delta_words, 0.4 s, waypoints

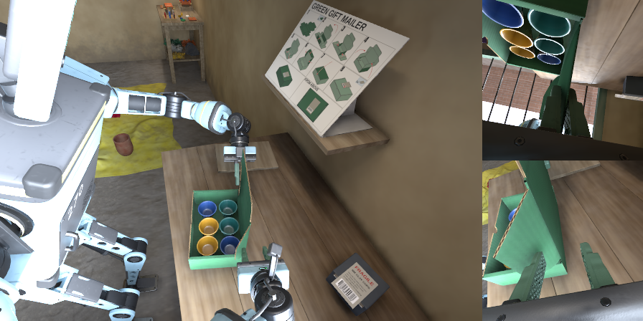R 75 609 283, -8 57 82, 99 0 10, 46. L 35 613 534, 5 57 -82, 100 1 7, 6. Base. Camera 1553, 4 69 72, 100 -6 0

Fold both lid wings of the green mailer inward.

R left 25 away 58 tipaway 2 close 9 L right 2 up 1 near 2 ccw 1 close 6 B499500500
